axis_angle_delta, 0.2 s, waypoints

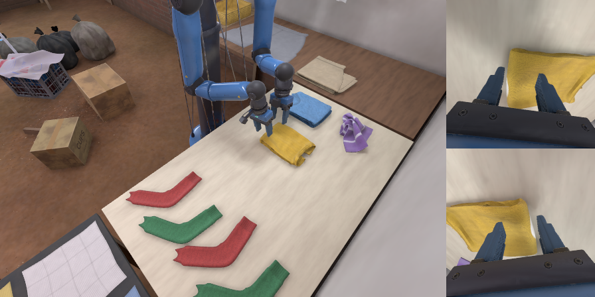R 406 -112 817, 20 16 -97, -98 0 -21, 54. L 407 -3 817, 20 -16 -97, 98 0 20, 53. Base. Camera 790 -717 1566, -46 42 -78, 69 72 -2

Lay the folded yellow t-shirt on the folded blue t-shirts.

right position: 0.0 0.0 -0.2; rotation: 0.10 0.91 0.40 0.1; gripper: 5.1
left position: 0.0 0.0 -0.2; rotation: 0.10 0.92 -0.38 0.1
base: 0.0 0.0 0.0
